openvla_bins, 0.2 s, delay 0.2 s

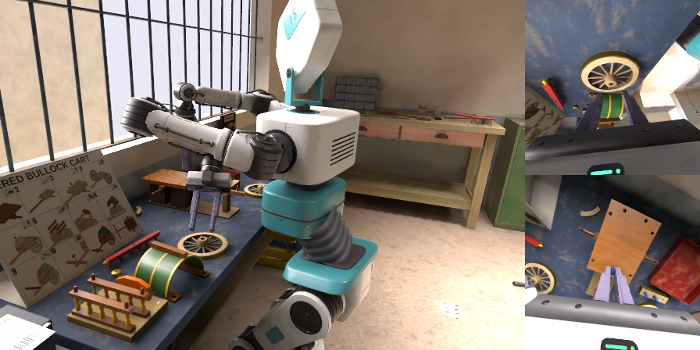R -270 -32 1315, -4 95 30, 10 -30 95, 10. L -172 147 1055, -8 89 -46, 100 6 -7, 46. Base. Camera 1334, 4 -95 -31

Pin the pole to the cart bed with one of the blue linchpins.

128 136 131 128 128 128 0 128 128 128 128 128 128 92 128 128 128
